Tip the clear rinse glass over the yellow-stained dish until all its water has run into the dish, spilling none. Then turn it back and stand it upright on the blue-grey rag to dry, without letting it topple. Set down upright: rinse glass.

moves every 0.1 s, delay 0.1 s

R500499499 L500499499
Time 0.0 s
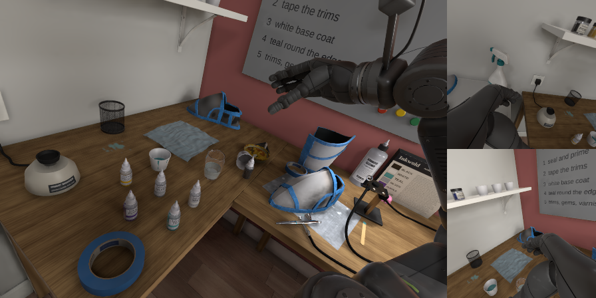C532 R532524350429566524515480597096t515488623i521606624m504606625r487607622l472604602e617552296 L425534274528563572593500464096t515512623i521394624m504394625r487393622l472396602e397551179

R499503501500501500500
R498511504499502500500
R498520509498504500500t500503501i500498501m500499500r500499500l500499500
R497527512497507501500t500508502i500496501m500498500r500497500l500498501
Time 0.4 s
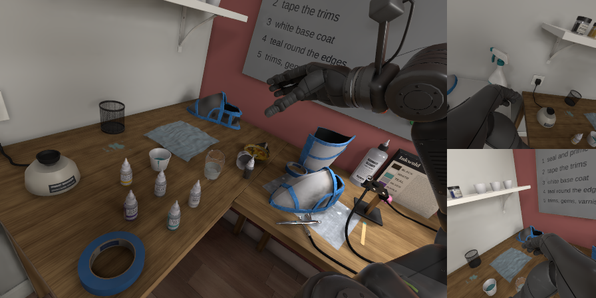C532 R532528351430567525517481597096t515488623i521606624m504606625r487607622l472604602e617553296 L425534275528563572593500464096t515512623i521394624m504394625r487393622l472396602e397551179

R496532515496509501500t500502500i500499500m500499500 L500499498
R495537517496509500500t500501500i500499500r500499500l500501500
R494541520496509500500t500499500i500499500m500499500r500499500l500499501
R494544521496509501500l500501499e498501504
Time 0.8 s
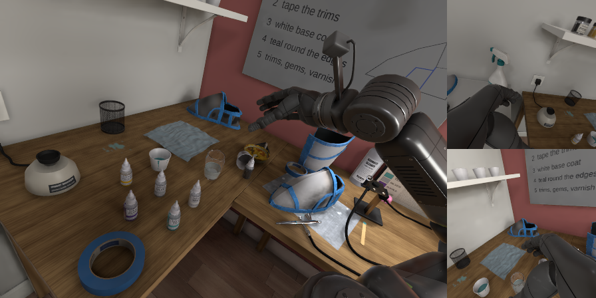C532 R530542359432568530528487595096t515492624i521603625m504605625r488604622l472603603e618553293 L425534274528563572593500464096t515512623i521394624m504394625r487393622l472396602e397551179

R494545521496509501500t500502501i500498501m500499500r500498500l500497501e497501508
R494545521496509501500t500501500i500498500r500499500l500499501e495499511
R494543520496509500500t500501500i500499500r500497500l500499501e494497515
R494542520496509500500t500506501i500497500m500498500r500496500e492498518
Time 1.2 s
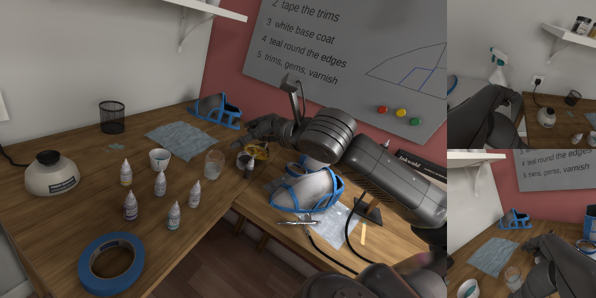C532 R527562368435569534541493591094t515493624i521600626m504604625r488602622l472600605e617553296 L425534274528563572593500464096t515512623i521394624m504394625r487393622l472396602e397551179

R495538518496509500500t500501500i500499500m500497500r500498500l500499501e491498520
R496535516496510500500t500502500i500498500m500495500r500498500l500499500e490499521
R496528513497508500500i500499500m500495500r500498500l500499501
R497522510498506500500i500499500m500496500
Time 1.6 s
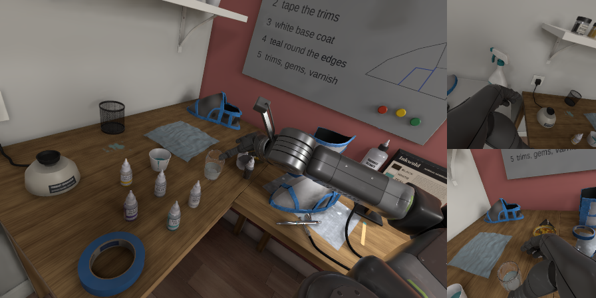C532 R526577376440570538552498585088t515496625i521598626m504600625r488599622l472598605e614553303 L425534274528563572593500464096t515512623i521394624m504394625r487393622l472396602e397551179

R498513507
R499505502t500499500i500499500
Rt500505501i500496500m500497500
Rt500500499i500500499m500499500l500501500
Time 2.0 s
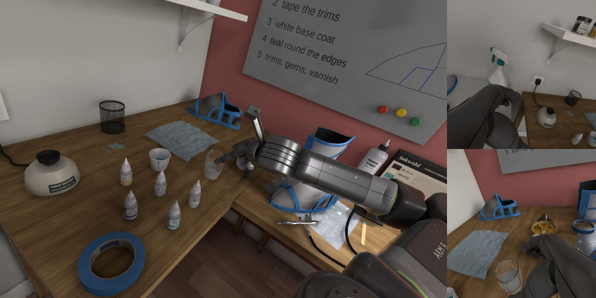C532 R525583379441571539555500583084t515497625i521595626m504597625r488597622l472598606e611552307 L425534274528563572593500464096t515512623i521394624m504394625r487393622l472396602e397551179

R501498499t500503500i500499500m500499500
Rt500497499i500503500m500502500
R500502501
R498505503t500501500i500499500m500498500r500497500l500498501
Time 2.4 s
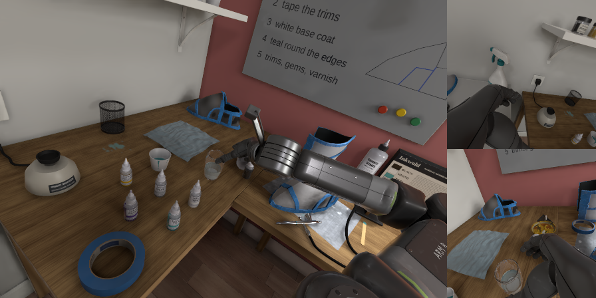C532 R525583379441571539555499583085t515497625i521597625m504597625r488597622l472597606e611552308 L425534274528563572593500464096t515512623i521394624m504394625r487393622l472396602e397551179

R497510506t500505500i500496500
R495514508t500502500i500498500l500498501
R492520510t500501500i500499500r500497500l500498501
R489524510t500508501i500495501m500497500r500494500l500495502
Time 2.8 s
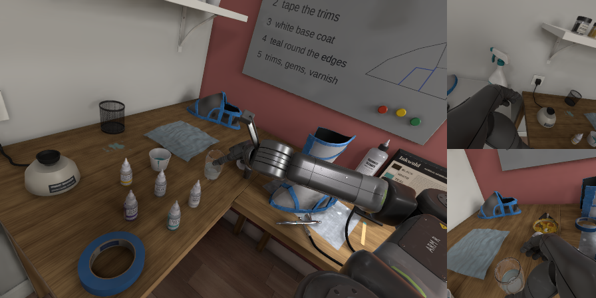C532 R523588382441571539555499584079t515500625i521594625m504594625r488595622l472595607e610552310 L425534274528563572593500464096t515512623i521394624m504394625r487393622l472396602e397551179

R487525509t500501500i500497500r500498500l500498501
R488523507t500502500i500496500m500495500r500495500l500495501
R490518505t500500499i500498499m500495500r500495500l500495501
R493513503i500496500m500495500l500494501
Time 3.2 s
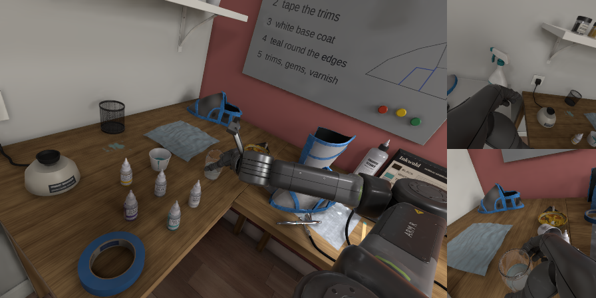C532 R518599386441571539555499584071t515503625i521590626m504590625r488589622l473590609e605553316 L425534274528563572593500464096t515512623i521394624m504394625r487393622l472396602e397551179

R497505501t500502500i500495500m500495500r500495500l500494500
Rt500504500i500495500m500495500r500495500l500495500
R500498499t500504500i500495500m500495500r500495500l500496500
Rt500504500i500495500m500495500r500495500l500495500
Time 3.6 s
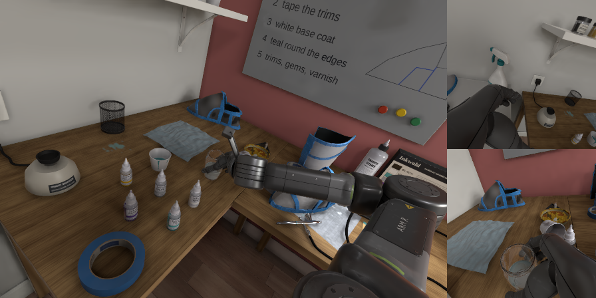C532 R517601387441571539555499583062t515507625i521584625m504584625r488582622l472582609e603553319 L425534274528563572593500464096t515512623i521394624m504394625r487393622l472396602e397551179

Rt500504500i500495500m500501500r500495500l500495500
Rt500504500i500495500m500502500r500495500l500496500
Rt500499500i500499500r500495500l500495500
R501497498t500513499i500493499m500494499r500498500l500501500
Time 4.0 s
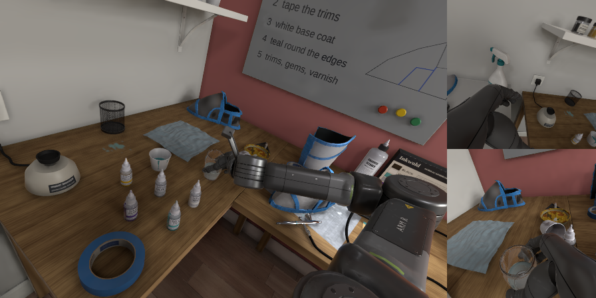C532 R517601387441571539555499583057t515510625i521580626m504584625r488576622l472577609e603553319 L425534274528563572593500464096t515512623i521394624m504394625r487393622l472396602e397551179

Rt502527496i500486498m500490499l500502500
R500497498t503537492i500482497m500489498r500496499
Ri500482497r500494499
Rt503536491i499478496m500487498l500497500
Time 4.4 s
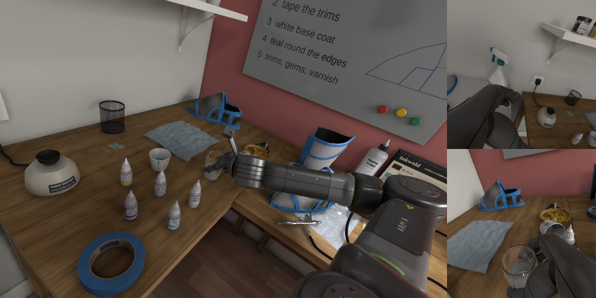C532 R517601386441571539555499583052t516513624i521579625m504581625r487576622l472578609e603553319 L425534274528563572593500464096t515512623i521394624m504394625r487393622l472396602e397551179

hold
hold
Rr501494499
R501495499
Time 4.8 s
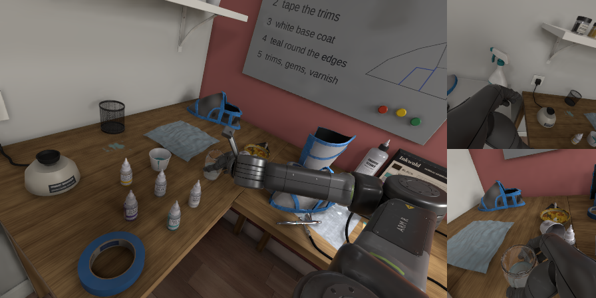C532 R517601386441571539555499583051t516513625i520579625m504580626r487575622l472575609e603553319 L425534274528563572593500464096t515512623i521394624m504394625r487393622l472396602e397551179

R501491499
R501483499
R500475498t501536490m501488497e503503497
R500469498
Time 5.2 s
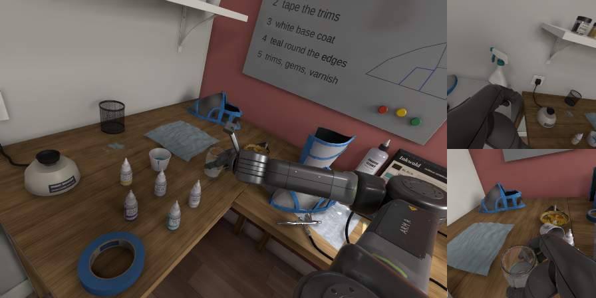C532 R517597387441571539555499583051t516513625i520578625m504580626r488575622l472575609e604553318 L425534274528563572593500464096t515512623i521394624m504394625r487393622l472396602e397551179

R500468498
R501476499
R500486499
hold
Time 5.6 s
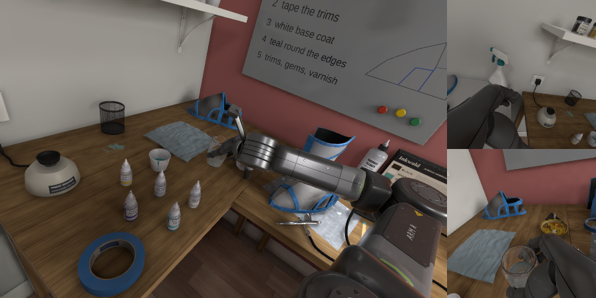C532 R517587387441571539555500583051t516513624i520578625m504580625r488575622l472575609e604554318 L425534274528563572593500464096t515512623i521394624m504394625r487393622l472396602e397551179

Rt500536491
hold
R501497499
R503494503499500499500
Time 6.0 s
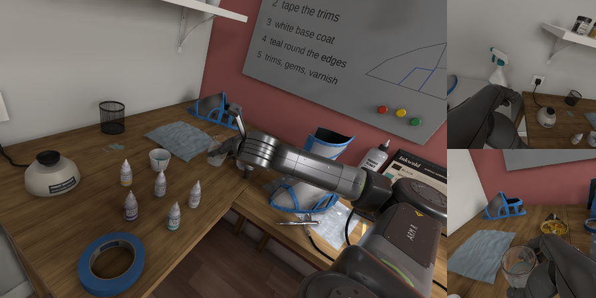C532 R517586386441571539555499584051t515513624i520578625m504580625r488575622l472575609e604554318 L425534274528563572593500464096t515512623i521394624m504394625r487393622l472396602e397551179

R507489508498500496500
R511485514496500491500
R514483518495500487500
R517482520494500486500
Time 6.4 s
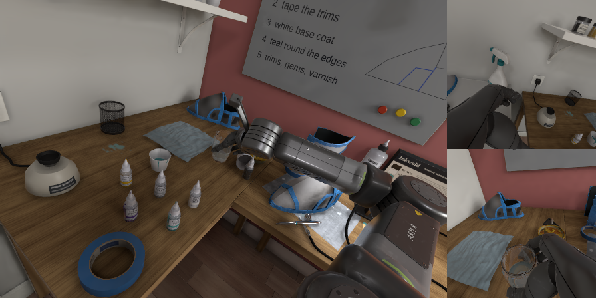C532 R520583391448577536555498584051t515513624i521578625m504580625r488575622l472575609e604554319 L425534274528563572593500464096t515512623i521394624m504394625r487393622l472396602e397551179

R521482522493500485500
R524482524493500485500
R527484525494500485500
R530488525494500485500
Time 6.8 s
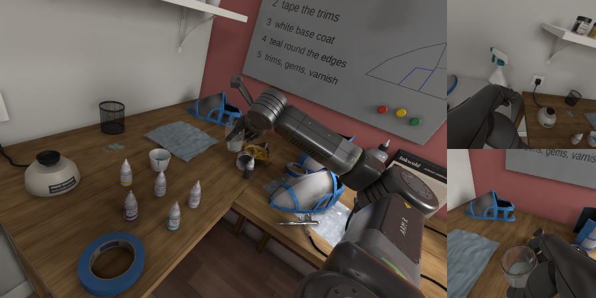C532 R531576402467591526554495584051t515513624i521578625m504580625r488575622l472575609e598553325 L425534274528563572593500464096t515512623i521394624m504394625r487393622l472396602e397551179

R533492525494500485500e488503511
R535497524494500485500
R535502522494500485500
R537507521494500485500
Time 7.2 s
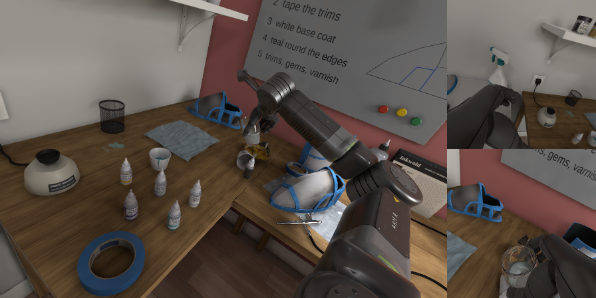C532 R546575411487598517552492585051t515513624i521578625m504580625r488575622l472575609e594553328 L425534274528563572593500464096t515512623i521394624m504394625r487393622l472396602e397551179

R537511520494500485500
R536515518494500485500
R534518516494500485500
R531521514495500485500
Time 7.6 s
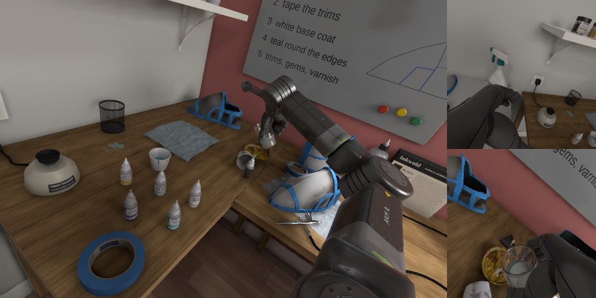C532 R562582419508599508550490586051t515513624i521578625m504580625r488575622l472575609e591553330 L425534274528563572593500464096t515512623i521394624m504394625r487393622l472396602e397551179

R529522512494500485500
R524522510494500484500
R520522508493500483500
R514519506493500483500
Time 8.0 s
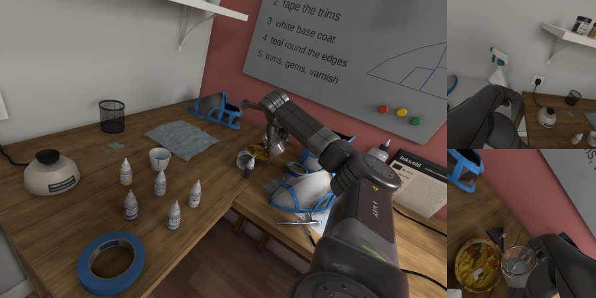C532 R573592424530595498547487587051t515513624i521578625m504580625r488575622l472575609e587554334 L425534274528563572593500464096t515512623i521394624m504394625r487393622l472396602e397551178

R510516504494500485500t503539489i500477495m500485497r500495499l500498500
R505511502495500489500
R503507501497500492500
R500503500498500494500l500498500
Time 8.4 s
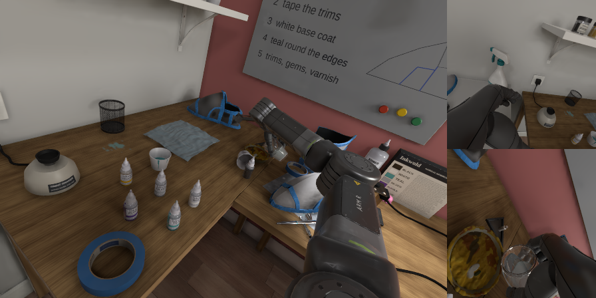C532 R576597425544589491545486588051t517513624i521578626m504580626r487575622l472573609e582556336 L425534274528563572593500464096t515512623i521394624m504394625r487393622l472396602e397551178

R499500499499500495500
R499499499498500496500
R499498499498500496500
R499498499499500497500
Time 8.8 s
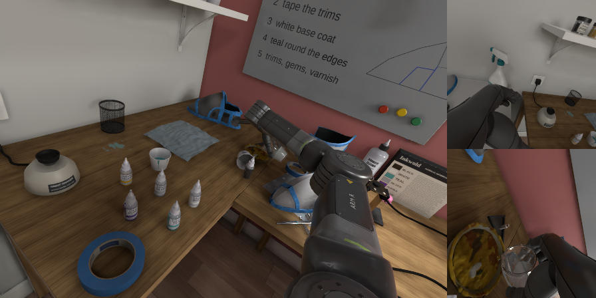C532 R576599425551585489544486589051t517513624i521578626m504580626r487575622l472571609e579557338 L425534274528563572593500464096t515512623i521394624m504394625r487393622l472396602e397551178

R499497499499500497500
R499497499499500496500
R499498499498500496500
R499498499498500497500
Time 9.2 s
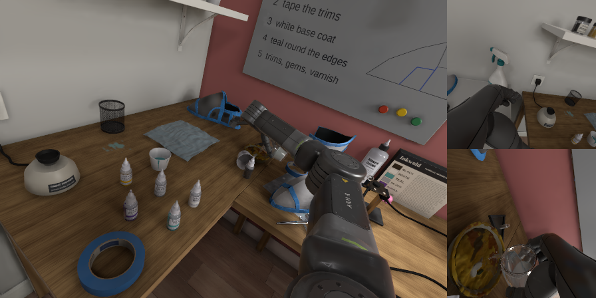C532 R576598425555582487543485589051t517513624i521578626m504580626r487575622l472571609e577558339 L425534274528563572593500464096t515512623i521394624m504394625r487393622l472396602e397551178

R500498499499500497500
R499498499499499496500
R499498498498500496500
R499498499498500496500
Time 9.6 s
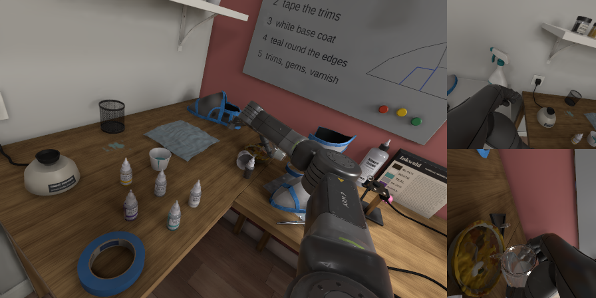C532 R576598425559579485542485590051t517513624i521578626m504580626r487575622l472571609e575559340 L425534274528563572593500464096t515512623i521394624m504394625r487393622l472396602e397551178

R499498499499500497500
R499498499499500497500
R499498499499500497500
R499498499498500496500
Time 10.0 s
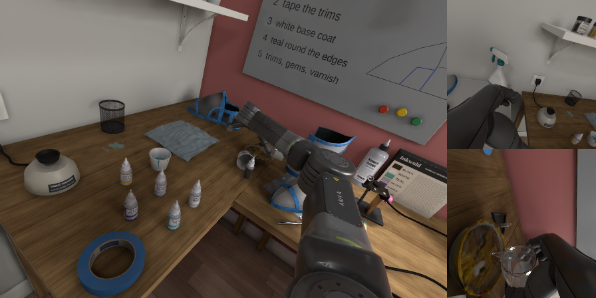C532 R576598425563576484542485590051t517513624i521578626m504580626r487574622l472571609e573560341 L425534274528563572593500464096t515512623i521394624m504394625r487393622l472396602e397551178

R499498499498500496500
R499498499498500496500
R499498499499500497500
R499498499499500497500
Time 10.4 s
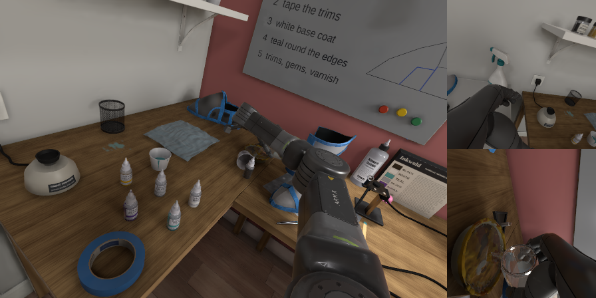C532 R575598425567572482541485590051t517513624i521578626m504580626r487574622l472571609e571560342 L425534274528563572593500464096t515512623i521394624m504394625r487393622l472396602e398551178

R499497499499500496500
R499497499499500496500
R499497499498500496500
R499498499498500497500e492498503
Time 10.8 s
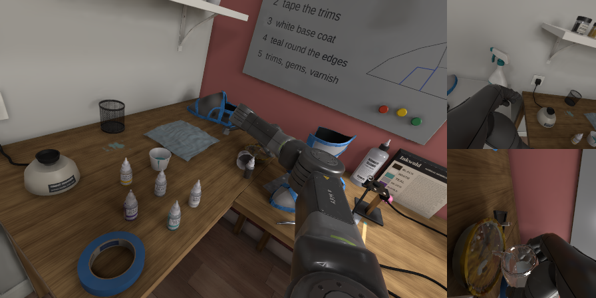C532 R575598425571568480540485590051t517513624i521578626m504580626r487574622l472571609e568561343 L425534274528563572593500464096t515512623i521394624m504394625r487393622l472396602e398551178

R499497500499500497500
R500496500499500497500
R499497499498499496500
R499497499498499496500
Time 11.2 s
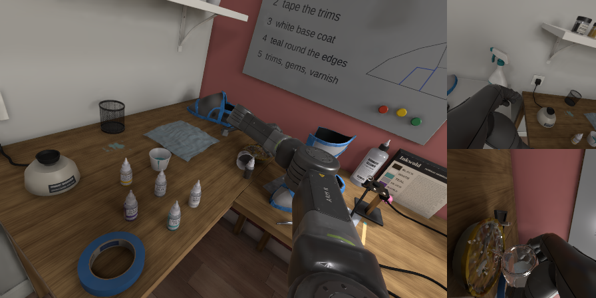C532 R575598426573565479539485591051t517513624i521578626m504580626r487574622l472571609e566561343 L425534274528563572593500464096t515512623i521394624m504394625r487393622l472396602e397551178

R498497499498500496500
R499496499498500495500
R498496499498500494500
R498496500497500493500
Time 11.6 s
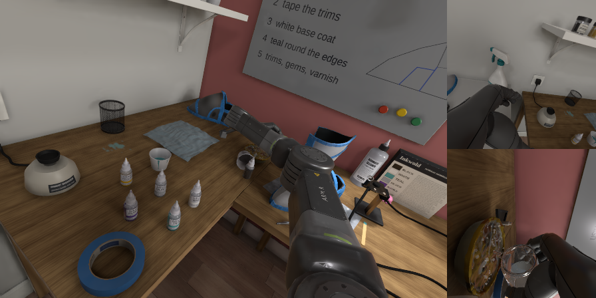C532 R574597426578558477538485591051t517513624i521578626m504580626r487574622l472571609e563562344 L425534274528563572593500464096t515512623i521394624m504394625r487393622l472396602e398551178

R497496500497500492500
R497497500496500490500
R497497500495500488500
hold
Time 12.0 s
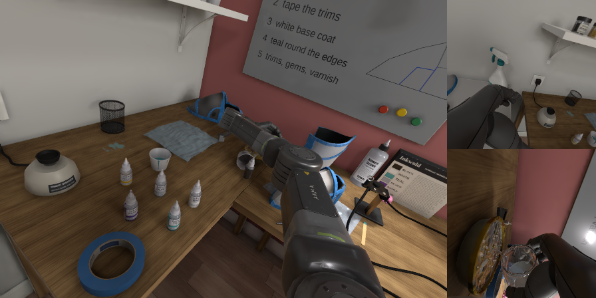C532 R573596426584548474536486592051t517513624i521578626m504580626r487574622l472571609e559563345 L425534274528563572593500464096t515512623i521394624m504394625r487393622l472396602e398551178

R499498499499500497500
hold
hold
hold
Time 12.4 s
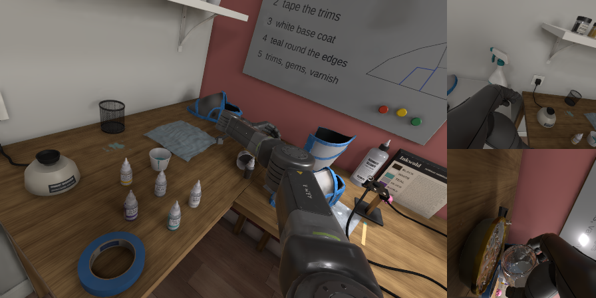C532 R573595427586543473535486592051t517513624i521578626m504580626r487574622l472571609e555564346 L425534274528563572593500464096t515512623i521394624m504394625r487393622l472396602e398551178

hold
hold
hold
hold
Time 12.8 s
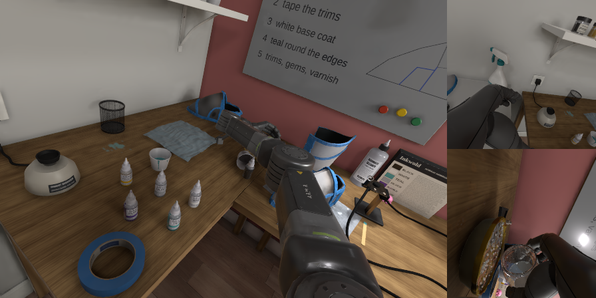C532 R573596427586543473535486592051t517513624i521578626m504580626r487574622l472571609e555564346 L425534274528563572593500464096t515512623i521394624m504394625r487393622l472396602e398551178

hold
hold
hold
hold
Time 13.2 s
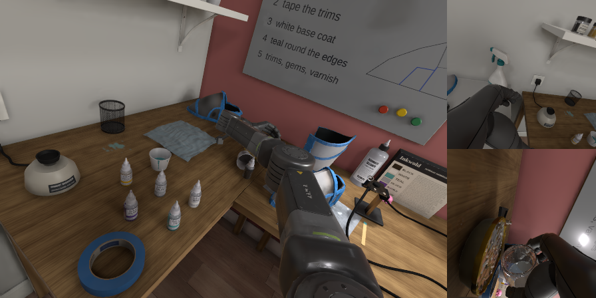C532 R573596427586543473535486592051t517513624i521578626m504580626r487574622l472571609e555564346 L425534274528563572593500464096t515512623i521394624m504394625r487393622l472396602e398551178

hold
hold
R502495498501500502500
R503492498502500506500
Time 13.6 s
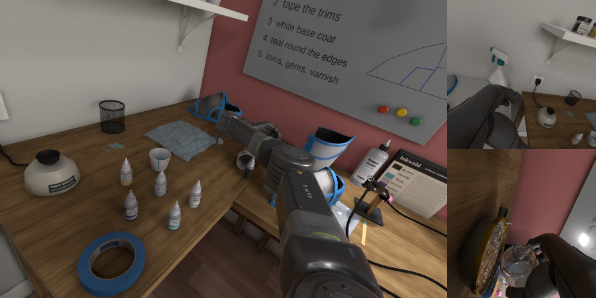C532 R573595427586544474536486592051t517513624i521578626m504580626r487574622l472571609e556564346 L425534274528563572593500464096t515512623i521394624m504394625r487393622l472396602e398551178

R503488498505500511500
R501486498507499516500
R498485498508500518500
R495483500509500519500
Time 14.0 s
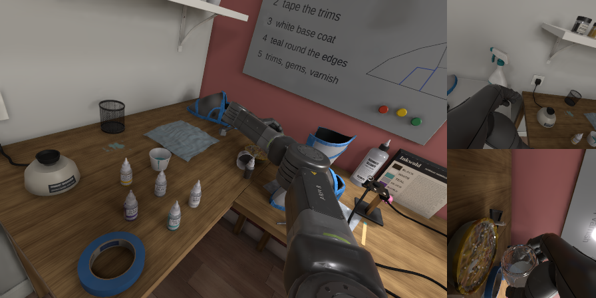C532 R574592427578559478537486592051t517513624i521578626m503580626r487574622l472571609e562561345 L425534274528563572593500464096t515512623i521394624m504394625r487393622l472396602e398551178

R489483502509500519500
R484483504508500519500
R478484505508499519500
R474484506508499519500
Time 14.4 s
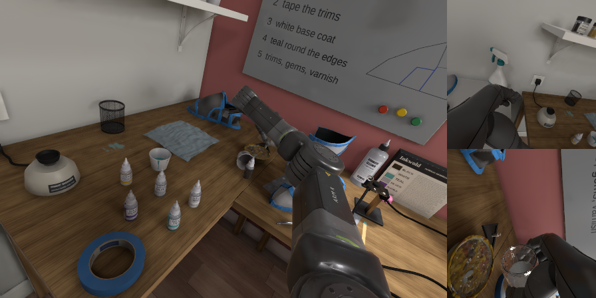C532 R568587429558580486541486590051t517513624i521578626m503580626r487574622l472571609e567558343 L425534274528563572593500464096t515512623i521394624m504394625r487393622l472396602e397551178

R471485506508500518500
R467486507509500518500
R464489506509500518500
R462491505508500519500
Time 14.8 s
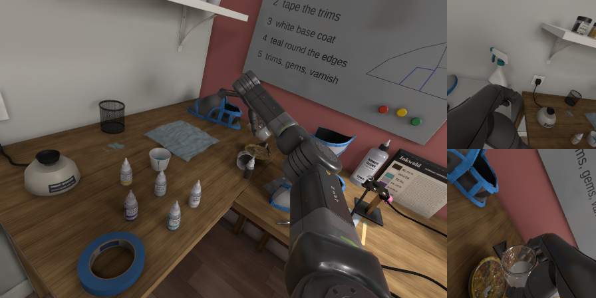C532 R552582433533595498545486588051t517513624i521578626m503580626r487574622l472571609e564557344 L425534274528563572593500464096t515512623i521394624m504394625r487393622l472396602e397551178

R460494504508499519500
R457496504509499519500e495499501
R456499502509500519500
R457501501508500519500
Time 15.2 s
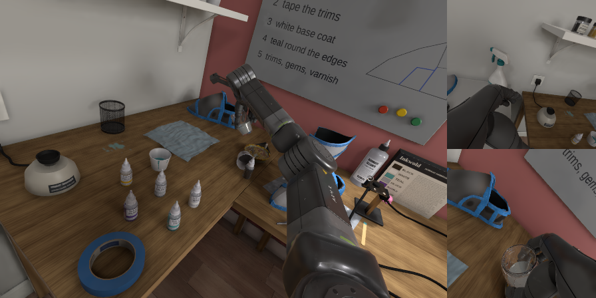C532 R534581435506599510548488587051t517513624i521578626m503580626r487574622l472571609e562557345 L425534274528563572593500464096t515512623i521394624m504394625r487393622l472396602e398551178

R457505500508499519500
R458506500508499518500
R459508499508500518500
R459509498508500519500
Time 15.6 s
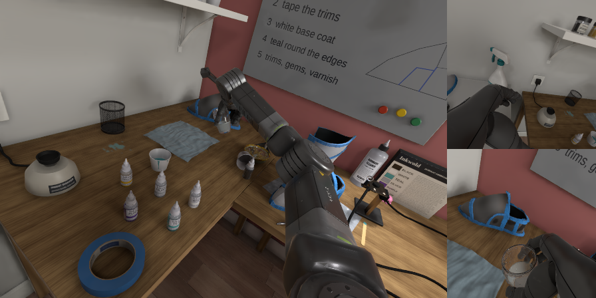C532 R515585436481596521550491586051t517513624i521578626m503580626r487574622l472571609e562560345 L425534274528563572593500464096t515512623i521394624m504394625r487393622l472396602e398551178

R462511498508500519500
R466512498509499519500
R469513497509499519500
R473513497508500518500
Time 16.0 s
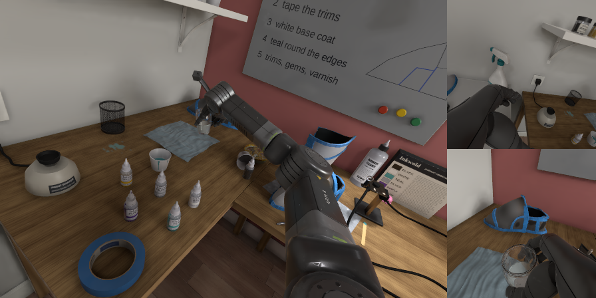C532 R499590437456584532551494586051t517513624i521578626m503580626r487574622l472571609e564563344 L425534274528563572593500464096t515512623i521394624m504394625r487393622l472396602e398551178

R477513497506500514500e500504500
R480513498504500509500
R485512498502500505500
R490512498
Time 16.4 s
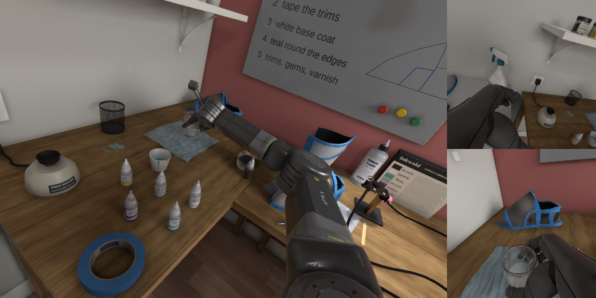C532 R490596436444574537552497585051t517513624i521578626m503580626r487574622l472571609e563565344 L425534274528563572593500464096t515512623i521394624m504394625r487393622l472396602e398551178

R496510499
R499507499
R501505499
R501503498
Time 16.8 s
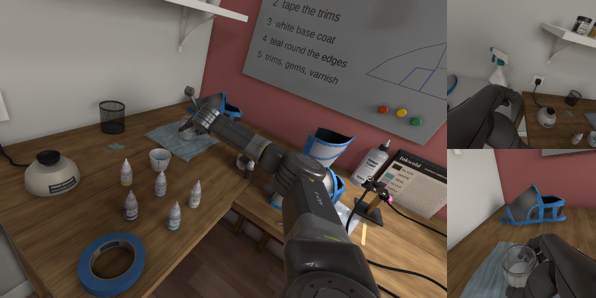C532 R489600436444574537552497585051t517513624i521578626m503580626r487574622l472571609e562567344 L425534274528563572593500464096t515512623i521394624m504394625r487393622l472396602e398551178

hold
hold
hold
hold
